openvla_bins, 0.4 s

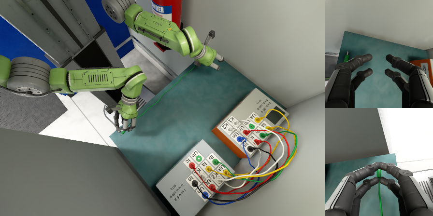R -177 91 689, -30 79 54, -64 -58 51, 0, tips 19 -3 145, 18 5 146, -18 8 145, -18 -8 145. L 236 -211 712, 63 4 78, 65 51 -55, 28, tips 18 22 146, 18 -22 147, -18 -22 147, -18 22 147. Base. Camera 746, -6 -30 -95

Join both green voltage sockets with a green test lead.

140 126 111 145 179 134 0 128 128 128 128 128 128 128 128 128 128 128 128 118 118 142 160 144 134 57 128 128 128 128 128 128 128 128 128 128 128 128 128 128 128
